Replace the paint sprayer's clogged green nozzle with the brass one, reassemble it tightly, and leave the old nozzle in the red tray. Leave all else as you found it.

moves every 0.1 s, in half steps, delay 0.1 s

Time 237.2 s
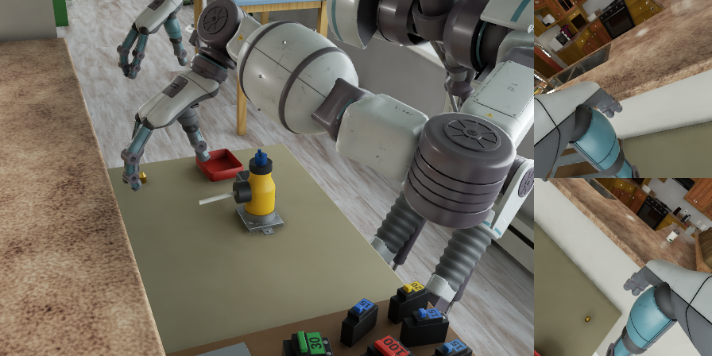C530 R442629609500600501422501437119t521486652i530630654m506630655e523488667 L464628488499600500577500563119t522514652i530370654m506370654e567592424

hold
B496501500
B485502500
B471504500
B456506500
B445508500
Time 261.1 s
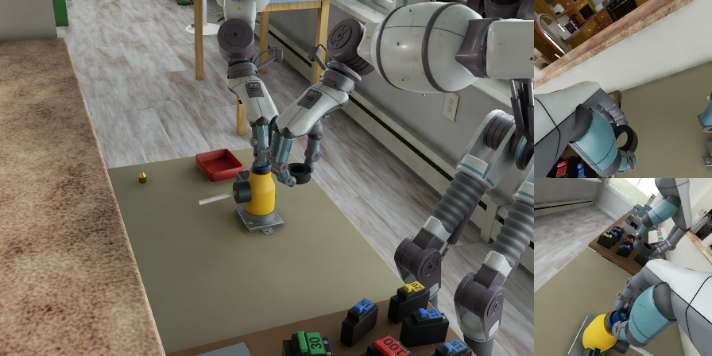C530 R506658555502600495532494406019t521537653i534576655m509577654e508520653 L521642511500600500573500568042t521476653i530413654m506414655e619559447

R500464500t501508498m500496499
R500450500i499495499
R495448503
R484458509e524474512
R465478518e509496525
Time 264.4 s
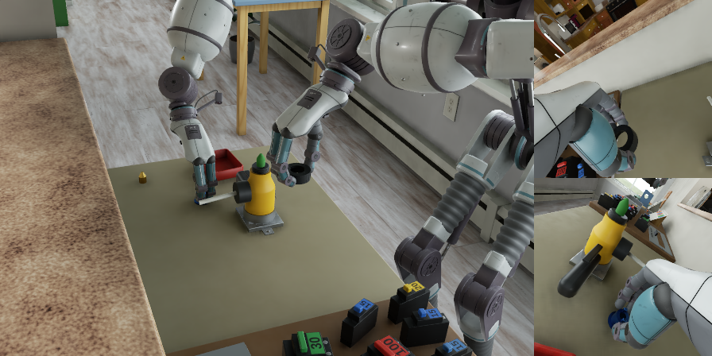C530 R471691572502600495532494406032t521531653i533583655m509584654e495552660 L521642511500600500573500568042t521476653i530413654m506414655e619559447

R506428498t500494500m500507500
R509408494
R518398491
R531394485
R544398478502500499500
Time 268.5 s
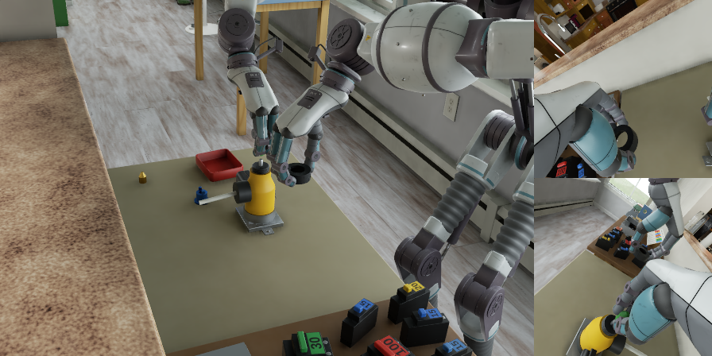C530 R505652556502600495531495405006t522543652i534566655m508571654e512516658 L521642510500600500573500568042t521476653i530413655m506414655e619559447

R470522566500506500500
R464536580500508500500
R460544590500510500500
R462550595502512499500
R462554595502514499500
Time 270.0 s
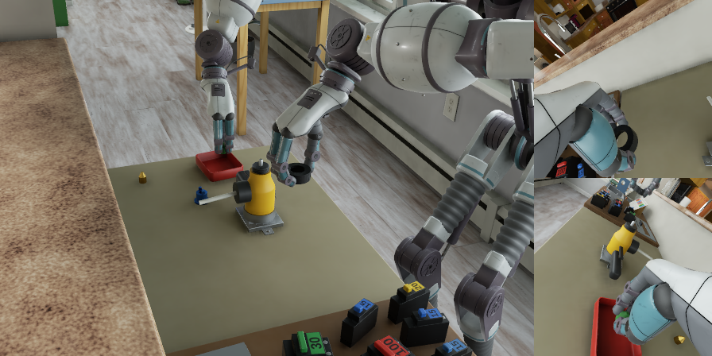C530 R481684614501600494507494400006t521543653i533566655m508571654e516544700 L521642511500600500573500568042t521476653i530413655m506414655e619559447

Re499500498
hold
hold
R501508498
R503516495
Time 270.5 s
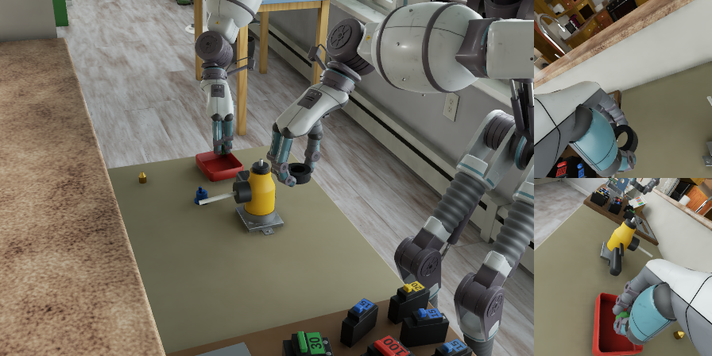C530 R481684614500600495506495400006t521543653i533566655m508571654e516544700 L521642511500600500573500568042t521476653i530413655m506414655e619559447

R505530495
R503538497
R502540499
R500532500
R500522500
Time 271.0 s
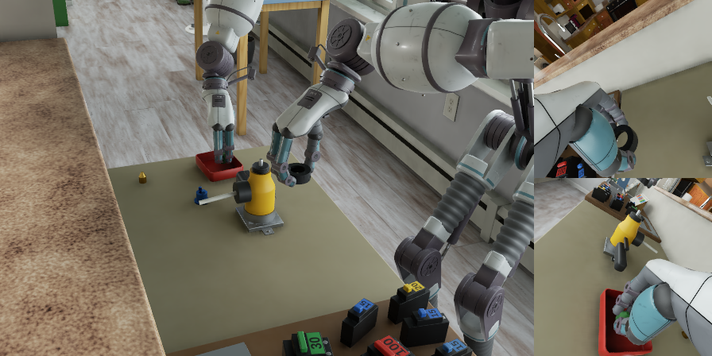C530 R482692613500600495506495400006t521543653i533566655m508571654e513551700 L521642511500600500573500568042t521476653i530413655m506414655e619559447

R500512500 Li499516496m501508498
R499504498
hold
hold
hold
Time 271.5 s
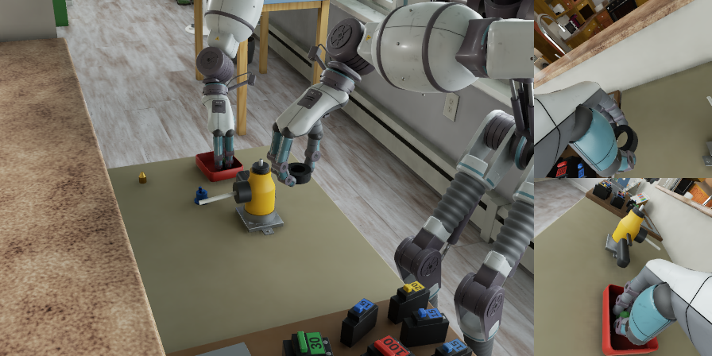C530 R482694613500600495506495400006t521543653i533566654m508571654e513553700 L521642511500600500573500568042t521476653i530413654m506414655e619559447

Rt501512497i499495498m500493497
R500500500t499500500i500499500m500499500
Rt500499500i500501500m500501500
R501500502
R501498502t500500499i499501499m500501499
R500494500t500499500i500501500
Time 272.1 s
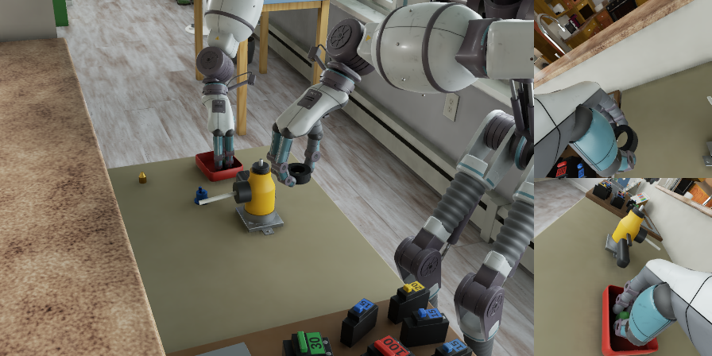C530 R482694613500600495506495400010t521540653i534568655m508573654e513552700 L521642511500600500573500568042t521476653i530413654m506414655e619559447

R500482500t500496500i500505500m500505500
R499470498t501491500i501514500m500509500
R495458497t501489500i500517499m501512500
R488454495500502500500t500489500i500515500m501511500
R468458488500504500500t500491500i500510500m501509500
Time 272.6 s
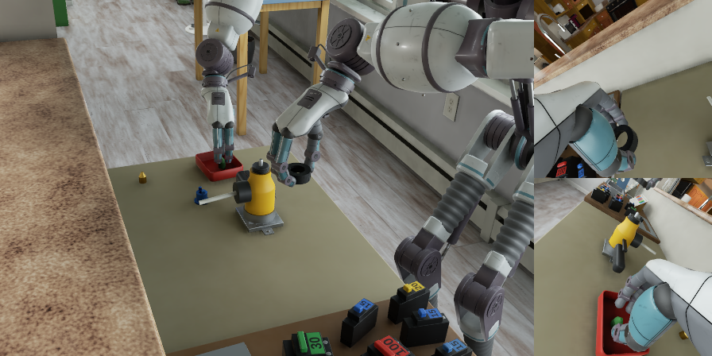C530 R480686613500600494506494400037t521528653i534585654m509586654e515546699 L521642511500600500573500568042t521476653i530413654m506414655e619559447

R445468480500506500500t500495500
R418480472502508499500t500499500m500502500
R399488465502510499500
R392496461500510500500
R390502461498510501500
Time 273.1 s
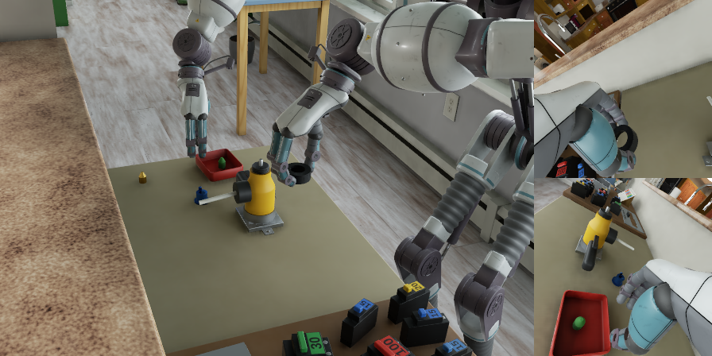C530 R460681605500600495499495400046t521524653i534590654m509591654e508544688 L521642511500600500573500568042t521476653i530413654m506414655e619559447

R390506461498512501500
R393508463499512502500
R404510466501510502500
R420512472501508502500
R440508479
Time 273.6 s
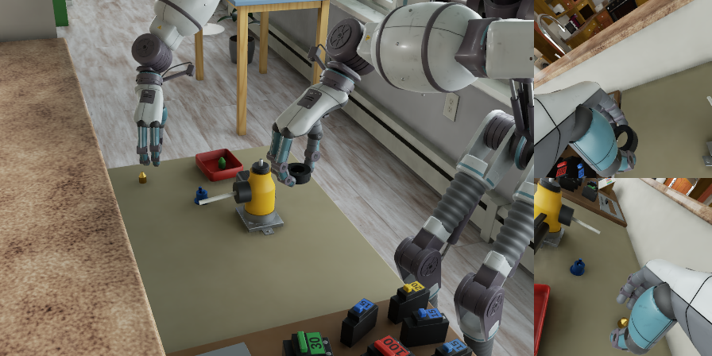C530 R435684597500600495491495401046t521525653i534590654m509591654e499552672 L521642511500600500573500568042t521476653i530413654m506414655e619559447

R461506488499504502500
R482502495
hold
hold
R500500500
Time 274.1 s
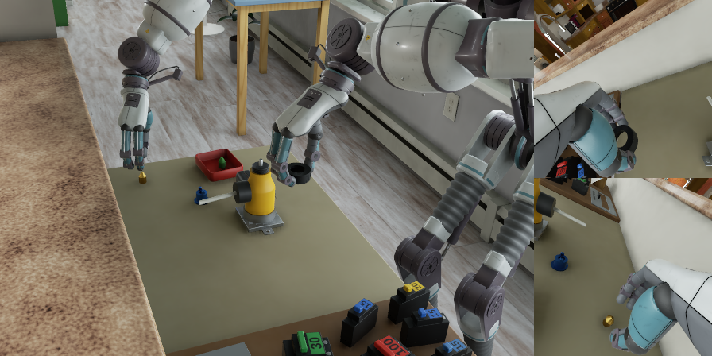C530 R430684595500600495489495401046t521525653i534590654m509591654e497554669 L521642511500600500573500568042t521476653i530413654m506414655e619559447

hold
R502506499t500503500i500498500m500497500
R507514496t500505500i500496500m500495500
R511526493
R511538493t500504500i500496500m500495500
R507542494i500496500m500496500
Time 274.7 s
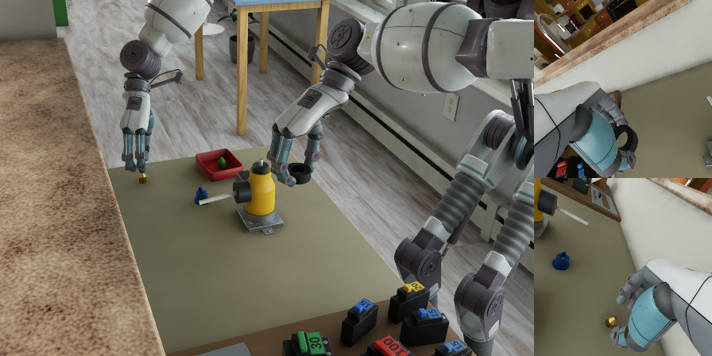C530 R431688594499600495489495401037t521529653i534586654m509586654e496557669 L521642511500600500573500568042t521476653i530413654m506414655e619559447

R504538499t500503500i500496500m500495500
R499526498t500503500i500496500m500495500
R500516500t500503500i500496500m500495500
R500508500t500503500i500496500m500495500
R500502500t500504500i500496500m500495500
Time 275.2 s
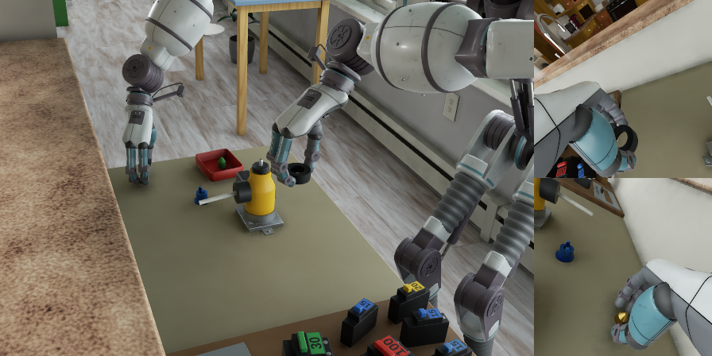C530 R432695593500600495489495401026t522533653i534580654m509578654e495562668 L521642511500600500573500568042t521476653i530413654m506414655e619559447

Ri500496500m500495500
Rt500504500i500496500m500495500
Rt500504500i500496500m500495500
Rt500504500i500496500m500495500
Rt499499500i500496500m500499500
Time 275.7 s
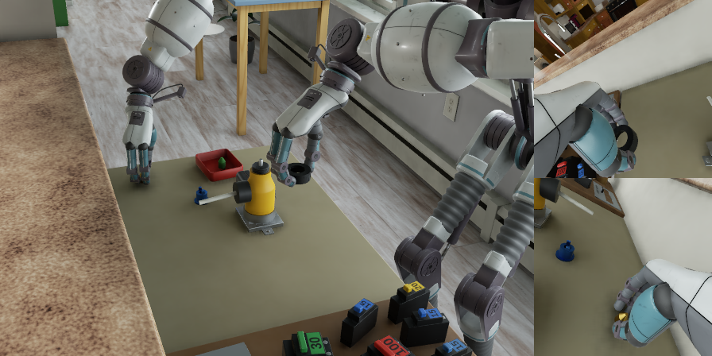C530 R432695593499600495489495401014t522538653i534574654m509571655e495562668 L521642511500600500573500568042t521476653i530413654m506414655e619559447

Ri499496500m500501500
Ri499495500
Ri500495500
Ri500495500
R500498500t501505499i500499499m500497499 Lt503477495
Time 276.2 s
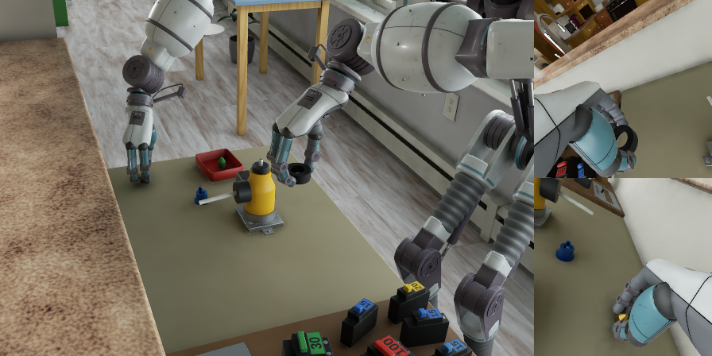C530 R432695593499600495489495401012t521537653i534567655m509571655e495562668 L521642511500600500573500568042t521476653i530413654m506414655e619559447

R500486500t501511498i499498498m500495498
R502470499
R503446497500498500500t501511497i499496498m499495497
R509428495500494500500t501512497i499494498m499493497
R520410488500492500500t501513496i498493498m499493497
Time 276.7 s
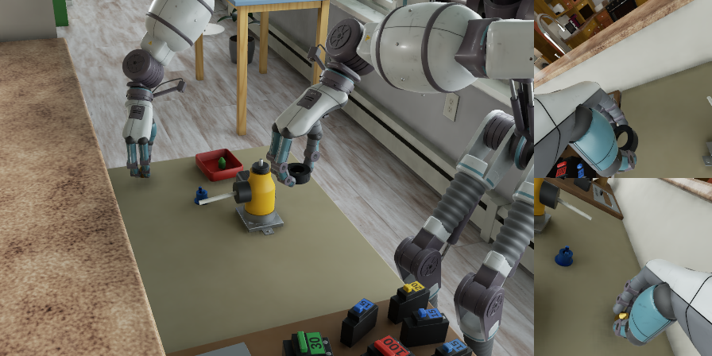C530 R432688593499600495490495401008t522540653i534567654m509570654e497555669 L521642511500600500573500568042t522476653i530413654m506414655e619559447

R537404482502488499500t501515495i498492497m500492496
R553406473502486499500t501517495i498492497m499491496e529424507
R567414465501486498500t501518494i498491496e531428506
R578428460499486498500m499491496e529432500
R583434455499484498500e529432492
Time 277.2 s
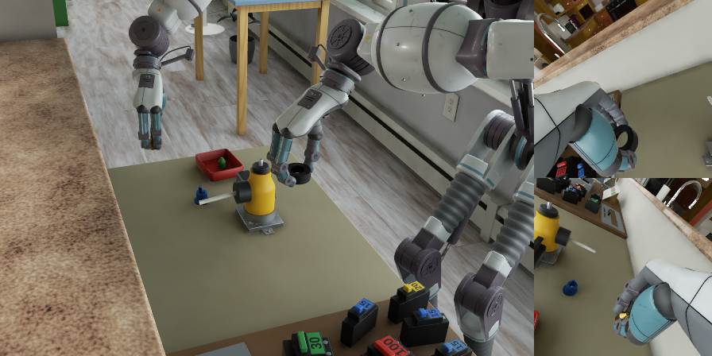C530 R444665587499600495500495400006t521541652i533566654m508569654e504536671 L521642511500600500573500568042t522476653i530413654m506414655e619559447

R589446453501484498500e526442489
R592452450501484498500e524448487 Lt501476495
R596460449499484498500e523452485
R598464449500484500500e520456482
R600474448499484498500t501515495i499493497m500492496
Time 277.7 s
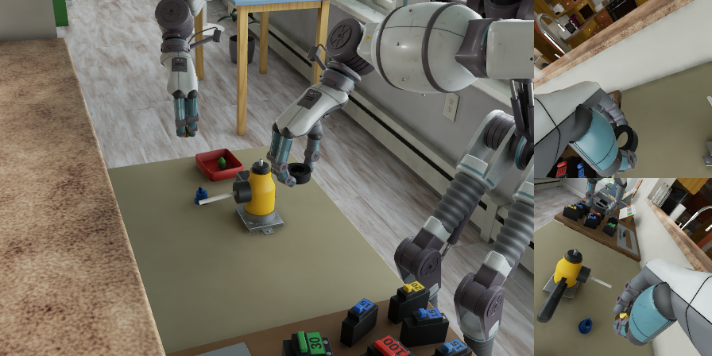C530 R467653575500600495514495401006t521541652i533567654m508569654e511523668 L521642511500600500573500568042t522476653i530413654m506414655e619559447

R599476446499484498500t501516495i498492497
R600484448499484498500t501518495m500491496
R597488447500486500500t501515496i498493498m499492497
R594496450499488498500t501513496i499494498m499493497
R587506454499490498500
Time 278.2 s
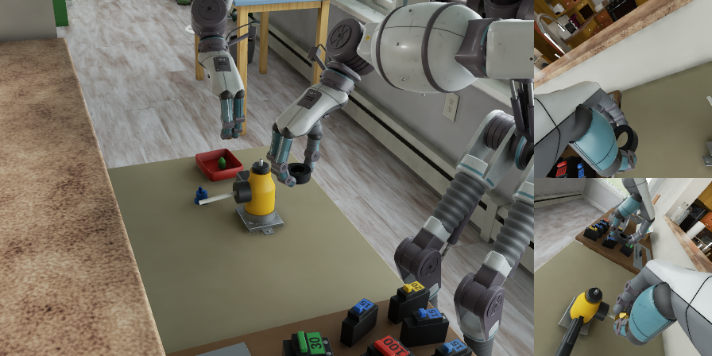C530 R493648561501600495527495404007t521541653i533567654m509570654e513515661 L521642511500600500573500568042t522476653i530413654m506414655e619559447

R567514465499492498500 Lt500477495
R547520475499494498500
R524526487
R509526495498498501500t500511497i499495498
hold
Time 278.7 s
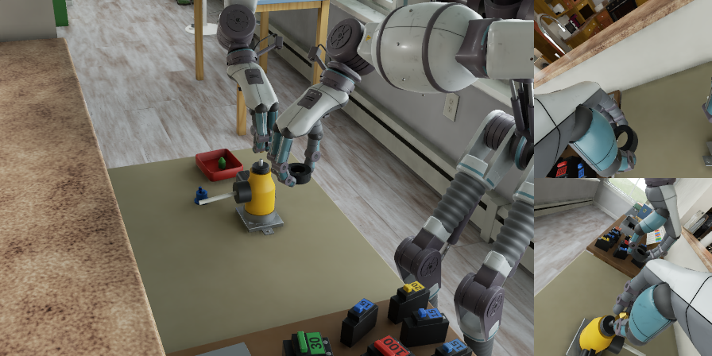C530 R506652554502600496532495405007t521541653i534567654m509570654e510517656 L521642511500600500573500568042t521476653i530413654m506414655e619559447

R501506502
hold
hold
hold
R502504499
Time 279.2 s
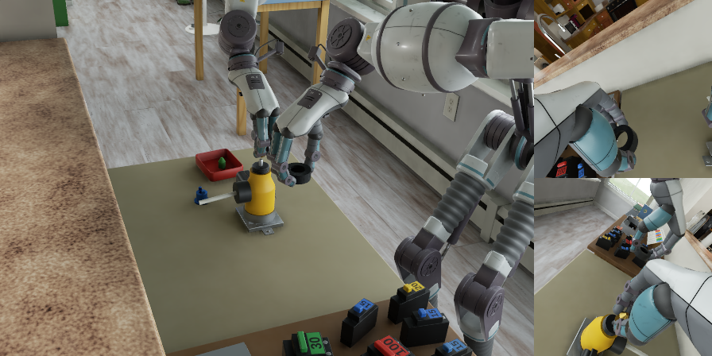C530 R506654555501600495532495405007t521541653i534567654m509569654e510518656 L521642511500600500573500568042t521476653i530413654m506414655e619559447

R502510499
R502514499
R499514498
R499512496
R499512498
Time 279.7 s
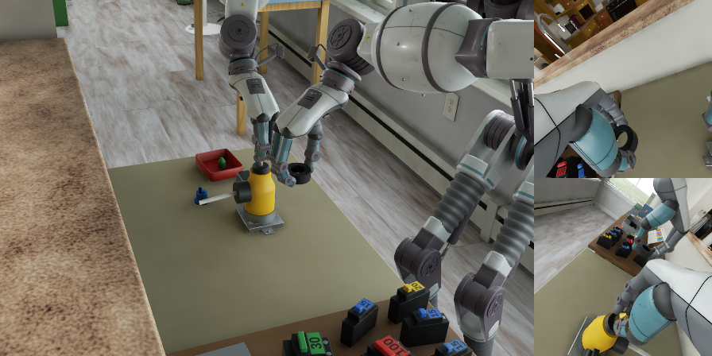C530 R506657554501600495532495405007t521541653i534567654m509569654e508521655 L521642511500600500573500568042t521476653i530413654m506414655e619559447

R502512499
R501514502
R501518502
R500520500
R500520500
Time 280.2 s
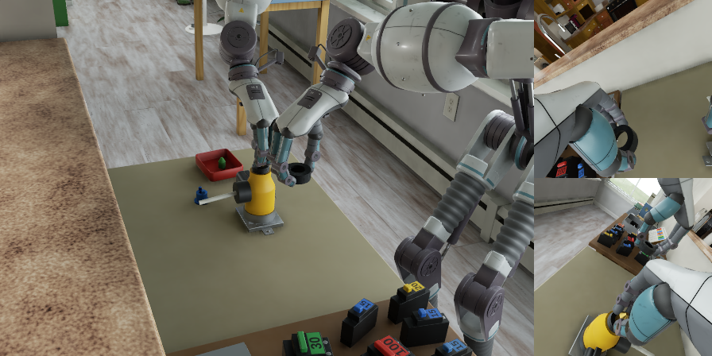C530 R506660554501600495532495405007t521541653i534566654m508569654e506523655 L521642511500600500573500568042t521476653i530413654m506414655e619559447

R500520500t501514496i498495498
Rt501516495i498494498m500493497
Rt503519494i498493497m500492496
R498514501
R498508501
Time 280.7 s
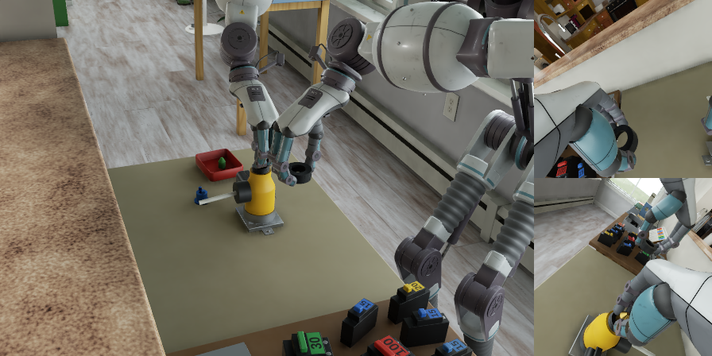C530 R506660554501600495532495405007t521541652i533566654m509569653e506523655 L522642511500600500573500568042t521476653i530413654m506414655e619559447

hold
R500508500499500498500
hold
hold
R500506500t502514496i499494498m499494498
Rt501505499i500498499m500498499
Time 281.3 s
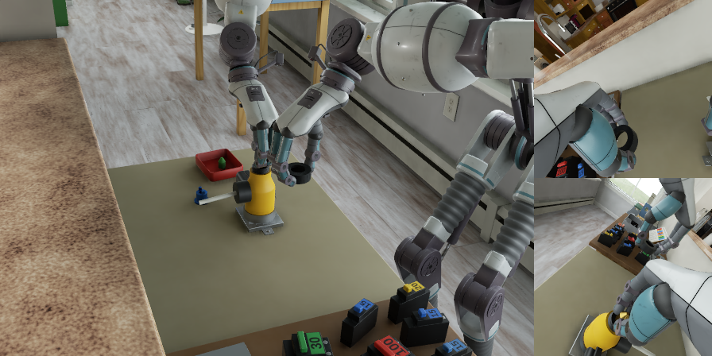C530 R506660554501600495532495405007t521541652i533567654m509569654e506523655 L521642511500600500573500568042t521476653i530413654m506414655e619559447

R500504500t500499500i500501500m501500500
Rm500501500
R500502500t500499500i499501500m500501500
R500498500i500501500m500501500
R500484500t500498500i500503500m500503500
R500470500t500493500i500510500m500510500
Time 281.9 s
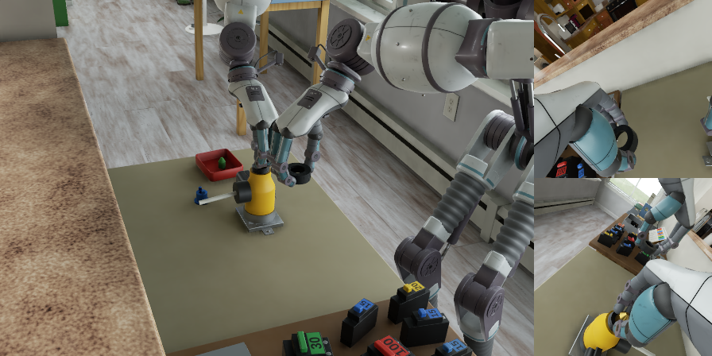C530 R506660554502600495532495405013t521538653i533569654m509572654e507523655 L521642511500600500573500568042t521476653i530413654m506414655e619559447

R499450502t501488500i501516500m500516500
R493440506t501488500i500517500m500515500
R480446510t500489501i500514501m500511501
R463464518t500491501i500511501m500509501
R445490525t500495500
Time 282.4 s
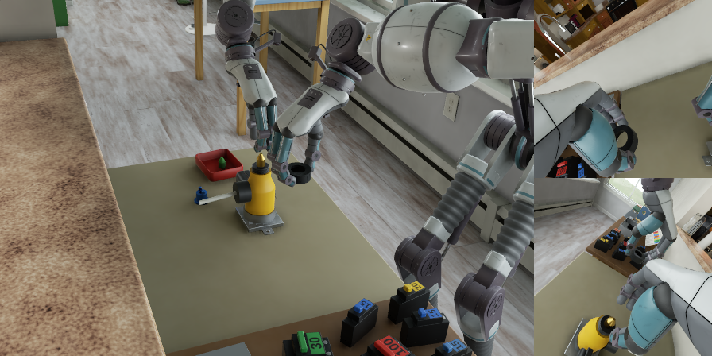C530 R503647556501600495532494405050t521521654i533592655m509592654e513514658 L522642511500600500573500568042t521476653i530413654m506414655e619559447

R430510533i500503500
R419534538t500501500
R412552542
R414570542e462568514
R419578538e459576511
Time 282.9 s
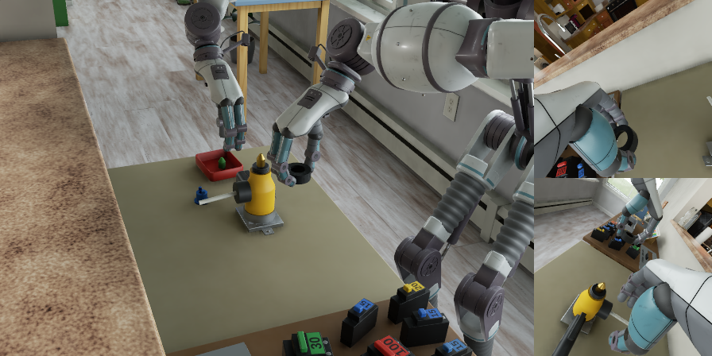C530 R483656566502600495532494406054t521521654i533595655m509595655e508525662 L521642511500600500573500568042t521476653i530413654m506414655e619559447

R431588535
R439590529
R456590522
R471578514
R486558508
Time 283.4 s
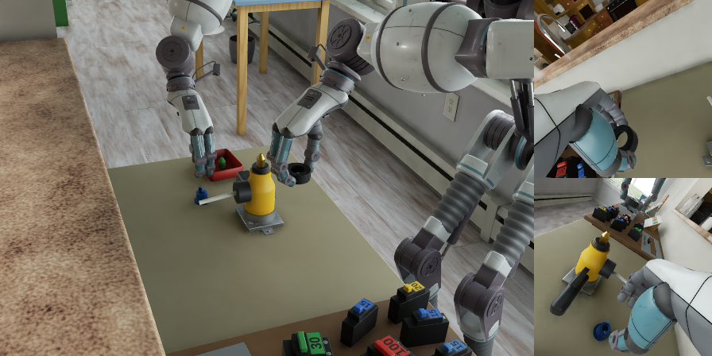C530 R469678573502600495532494406054t521521654i533595655m509595655e499543662 L521642511500600500573500568042t521476653i530413654m506414655e619559447

R494538502
R498518501
hold
R500500500
hold
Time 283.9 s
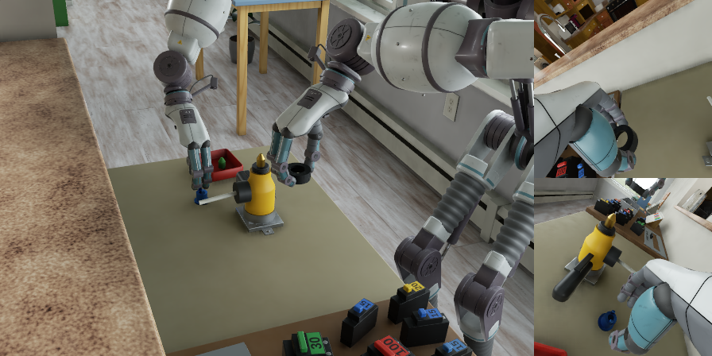C530 R468683573502600495532495405054t521521654i533595655m509595655e497547662 L521642511500600500573500568042t521476653i530413654m506414655e619559447

hold
R506508498t500504500i500496500m500496500
R511516495t500506500i500495500m500495500
R515530494i500495500m500495500
R514540496t500505500i500495500m500495500
R508540498t500505500i500495500m500495500
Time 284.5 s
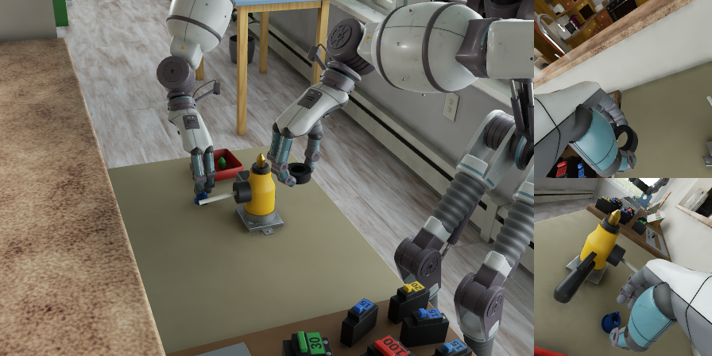C530 R471689572502600495532495405042t521527654i533589655m509589655e496551661 L521642511500600500573500568042t521476653i530413654m506414655e619559447

R502532499t500505500i500495500m500495500
R500520500t500505500i500495500m500495500
R502514501t500505500i500495500m500495500
Rt500505500i500495500m500495500
Rt500505500i500494500m500495500
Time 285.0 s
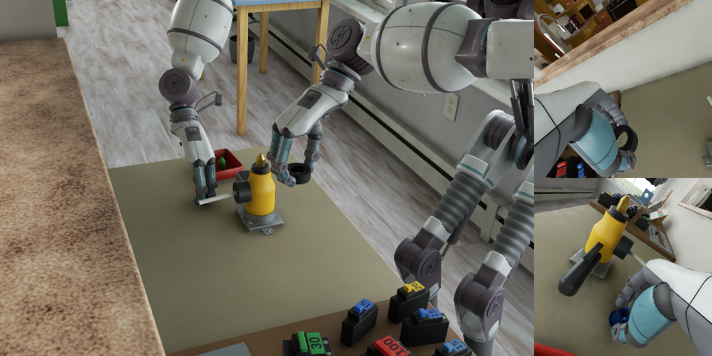C530 R471694572502600495532495405026t522534654i533581655m509581655e495555660 L521642511500600500573500568042t521476653i530413654m506414655e619559447

Rt500506500i500494500m500495500
Rt500506500i500494500m500495500
Rt500503499i500499499m500499499
Rt500507497i500497498m500497498
Rt501512496i499496498m499495497
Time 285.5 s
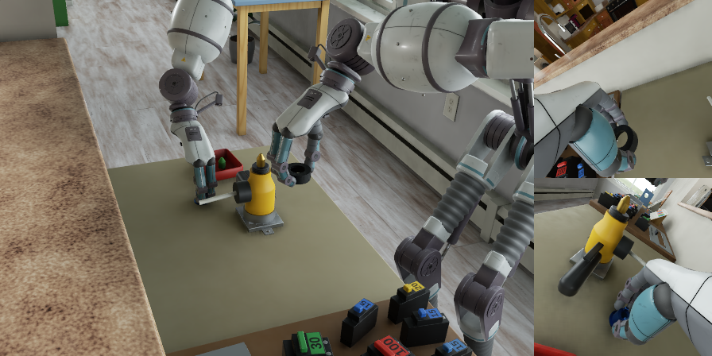C530 R471694572502600495532495405020t522537654i534576654m509578654e495555660 L521642511500600500573500568042t521476653i530413654m506414655e619559447

R499492498t501513497i499494499
R500478500t501512497
R502456499
R504434499i499494498
R507414496
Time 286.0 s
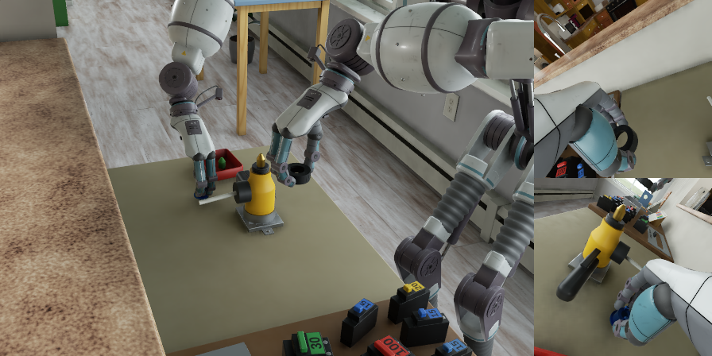C530 R471686572502600495532494405018t522539653i534576655m508577654e497549662 L521642511500600500573500568042t521476653i530413654m506414655e619559447

R514398492
R527392486
R540394481
R551400474
R562410469
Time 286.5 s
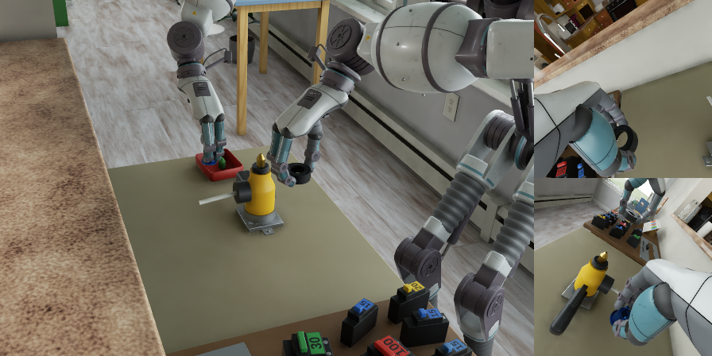C530 R479660568501600495532494405018t522539653i534576655m508577654e506528663 L521642511500600500573500568042t521476653i530413654m506414655e619559447

R574422461
R584438457
R586456456
R582476459
R566498468
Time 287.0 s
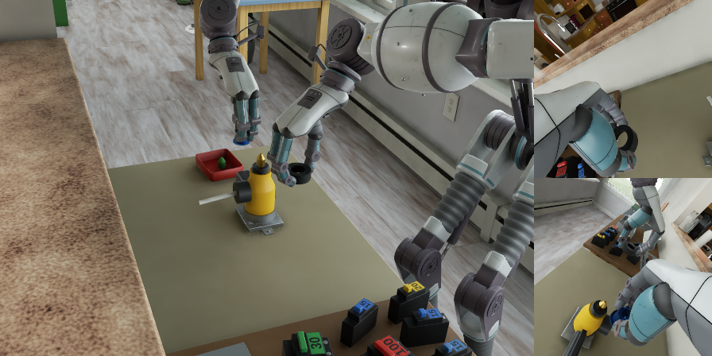C530 R499646558501600495532495405018t522539653i534576655m508577654e514513659 L521642511500600500573500568042t521476653i530413654m506414655e619559447

R545516475
R525532487
R511540495t500507498i499496499m500497499
R502540499
R498534501
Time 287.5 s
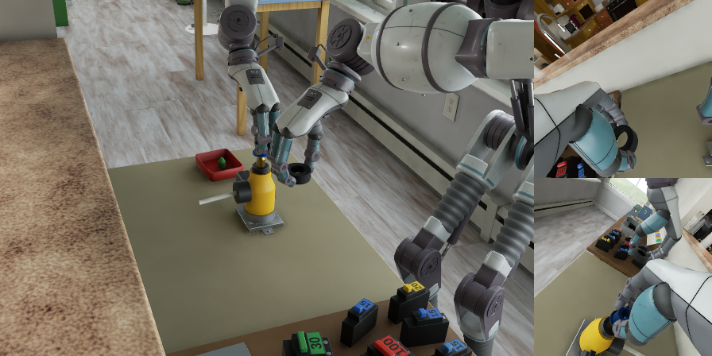C530 R506653554502600495532495405018t521538653i534576655m508577654e510517655 L521642511500600500573500568042t521476653i530413654m506414655e619559447

R500528500t501508498
R500526500
R500520500
R500512500
hold
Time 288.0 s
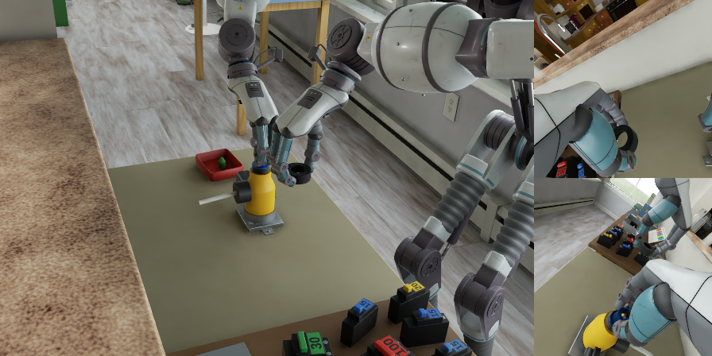C530 R506659555502600495532495405018t521538653i534576655m509577654e507522655 L521642511500600500573500568042t521476653i530413654m506414655e619559447

Rt501509498m500496499
Rt501511497i499495498
Rt501508498i499496499
R500500500t500503500i500499500m500499500
Rt500499500i500501500m500501500
R500498500
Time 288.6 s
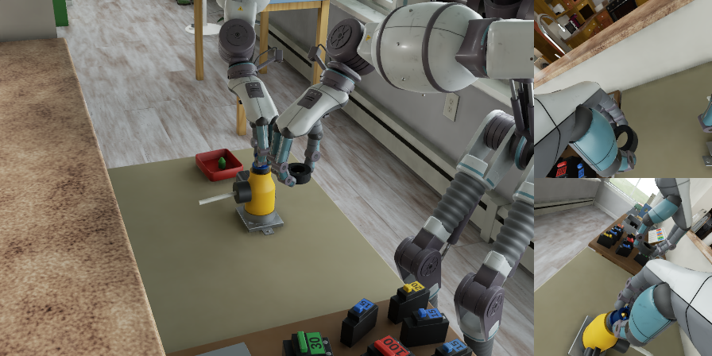C530 R506658555502600495532494405019t521537653i534576655m509577655e507522655 L521642511500600500573500568042t521476653i530413654m506414655e619559447

Rt500499500i500501500m500501500
R500496500t500499500i500501500m500501500
R500494500t500497500i500503500m500504500
R500484500t500494500i500508500m500507500
R500474500t500491500i500511500m500510500
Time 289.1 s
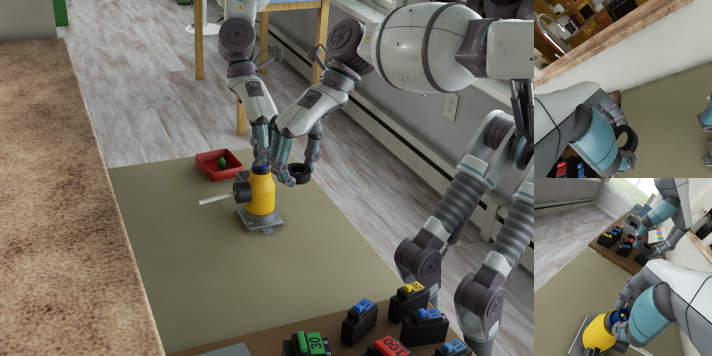C530 R506657555502600495532494405026t521534653i534579655m509581654e508521655 L521642511500600500573500568042t521476653i530413654m506414655e619559447

R497462503t500490500i500512500m500510500e519474509
R494456508t500490500i500511500m500510500e523472517
R482460524500502500500
R467468538500504500500i500503500
R449476557500506500500
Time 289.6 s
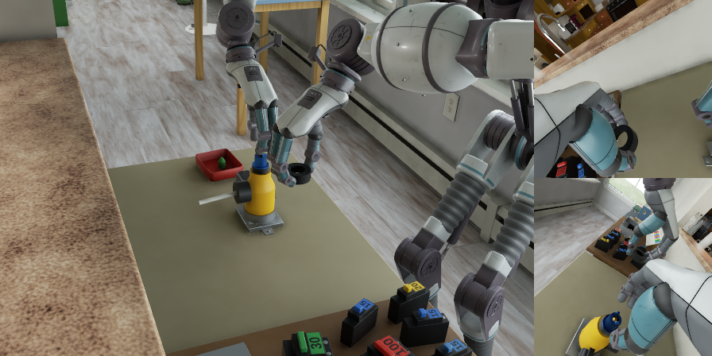C530 R503648558501600495531494405054t521521653i534595655m509595655e514515661 L521642510500600500573500568042t521476653i530413654m506414655e619559447

R436484571502506499500 L499500502
R429490581502508499500 L497502513500498500500
R427494584502508499500 L493504527500494500500
R425500584500508500500 L490506548499486498500e446498531
R425504584500508500500 L485508566499478498500e424498548
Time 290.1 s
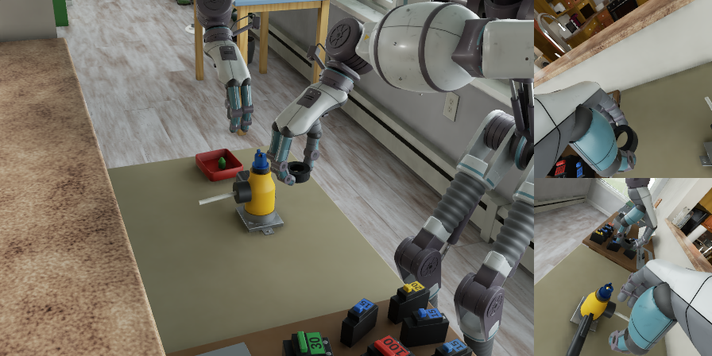C530 R487645576502600495525494403055t521520653i534596655m509596655e518516675 L521642514500600500571500570042t521476653i530413654m506414655e614559450

R426506586502508499500 L480510586499470498500e405502563
R425506584502508501500 L477512599498466501500e391508581
R427508584502508501500 L479514605498462501500e390514590
R431508581500508500500 L480512603498462499500e395520595
R438508571500506500500 L479508591499468498500e413520586
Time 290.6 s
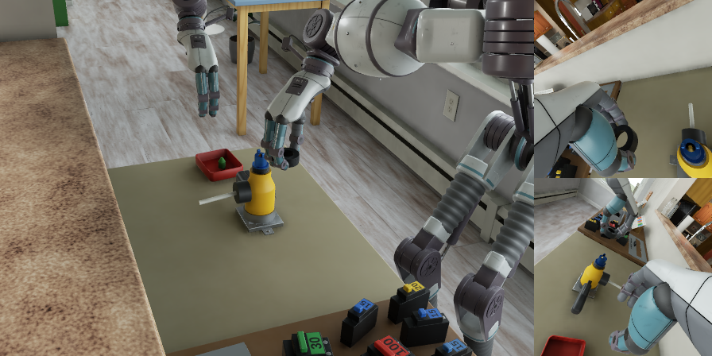C530 R469646598501600495519494402055t521520653i534596655m509596655e520521686 L516645537500600500549500587042t521476653i530413654m506414655e588562470

R450510559502504501500 L482510579500476500500e433516574
R465510540502504501500 L490510555500484500500
R475500523 L495504535500490500500
R491502513 L498502515
hold
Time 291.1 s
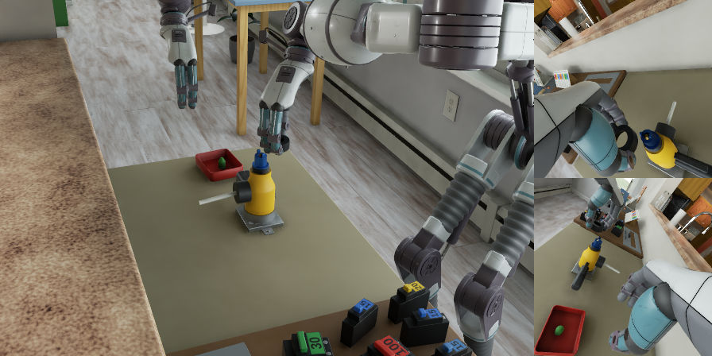C530 R458648609501600495515495401055t521520653i534596655m509596655e519524689 L513647552500600500533500594042t521476653i530413654m506414655e577565483

R500500500 L500500500500500500500
hold
L500500500
L492502500500498500500
L478506504500494500500
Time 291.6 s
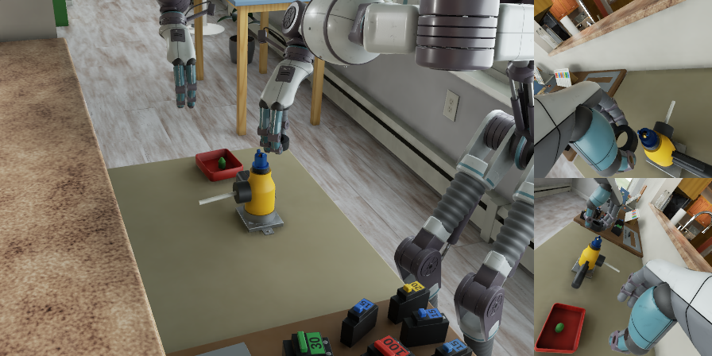C530 R458648610501600495515495401055t521520653i534596655m509596655e519524689 L512647553500600500533500594042t521476653i530413654m506414655e577565483

L464514506500490500500
L458520507500488500500
L466524505500484500500e480550520
L480528503500480500500e483578513
L494530500501478502500e489586507
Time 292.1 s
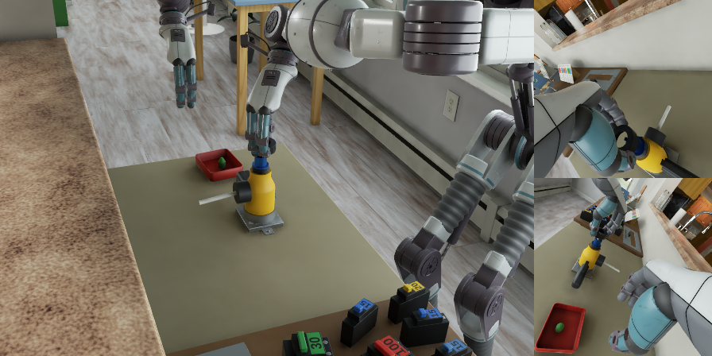C530 R458648610501600495515495401055t521520653i534596655m509596655e519524689 L504651554501600500523500597042t521476653i530413654m506414655e572575488

L499528498499478502500e492572508
L500518500499478502500
L502518501500478500500
L501510502500478500500
L500510500499478498500e492508515
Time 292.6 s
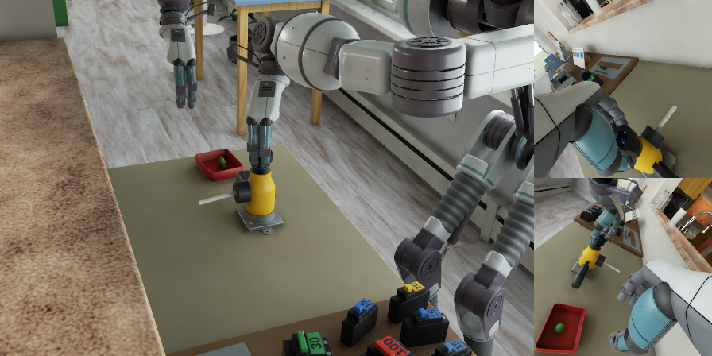C530 R458648610501600495515495401055t521520653i534596655m509596655e519524689 L504657554500600500503500600042t521476653i530413654m506414655e571587490

L499508498498478499500e490496517
L499506498498478501500e492488515
L501508502500478500500e492490515
L501510502500478500500e492494515
L501512502500480500500e492498515
